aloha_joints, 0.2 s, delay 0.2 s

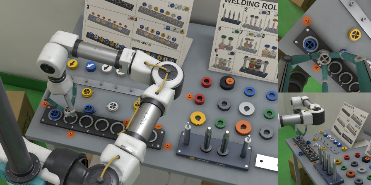R joints 94 8 -85 105 -90 95 -18, 357 124 63, 1 0 -100, 42 -91 0, 30, tips 0 -21 199, 19 10 199, -18 11 199. Torso joints 292. Base. Camera -313 -524 1468, 49 26 -83, 41 -91 -4
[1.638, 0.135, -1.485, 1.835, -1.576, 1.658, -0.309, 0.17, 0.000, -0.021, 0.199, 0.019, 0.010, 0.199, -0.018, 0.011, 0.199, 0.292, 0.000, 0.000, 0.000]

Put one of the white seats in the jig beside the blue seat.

[1.612, 0.148, -1.504, 1.866, -1.594, 1.641, -0.440, 0.08, 0.000, -0.015, 0.197, 0.009, 0.006, 0.197, -0.010, 0.007, 0.196, 0.292, 0.000, 0.000, 0.000]
